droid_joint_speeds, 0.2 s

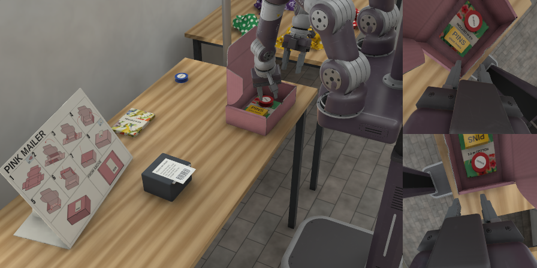R joints 20 5 61 94 41 32 -141, 350 -212 135, 4 35 -93, 99 -10 0, 48. L joints -21 23 30 114 76 17 -113, 353 7 142, 3 -32 -95, -87 -47 13, 40. Torso joints 773. Base. Camera -195 1378 1076, 42 -68 -60, -87 -49 -5

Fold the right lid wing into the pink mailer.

[0.27, 0.66, -0.62, -0.62, -0.70, 0.45, 0.68, 0.49, 0.19, -0.36, 1.19, -0.73, 0.18, 0.33, -1.98, 0.60, 0.000, 0.000, 0.000, 0.00]
